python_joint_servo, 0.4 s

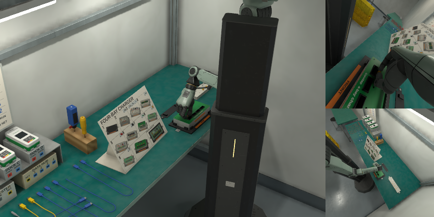R joints -57 -1 88 36 -97 -105, 158 328 52, -1 0 -100, -96 30 1, 0, tips 23 41 129, 25 66 131, 8 54 78, -14 51 70. Torso joints 830. Base. Camera -1892 -173 1428, 81 25 -53, 30 -95 0
arm.servo_j([-0.988, -0.015, 1.530, 0.634, -1.697, -1.831])
arm.gripper.move(0.000)
arm.move_thumb(0.023, 0.041, 0.129)
arm.move_index(0.025, 0.066, 0.131)
arm.move_middle(0.008, 0.054, 0.078)
arm.move_ring(-0.014, 0.051, 0.070)
torso.move(0.830)
base.move(0.000, 0.000, 0.000)

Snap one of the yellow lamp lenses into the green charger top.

arm.servo_j([-0.987, -0.009, 1.490, 0.632, -1.671, -1.852])
arm.move_thumb(0.025, 0.054, 0.124)
arm.move_index(0.028, 0.054, 0.124)
arm.move_middle(0.008, 0.054, 0.077)
arm.move_ring(-0.014, 0.052, 0.067)
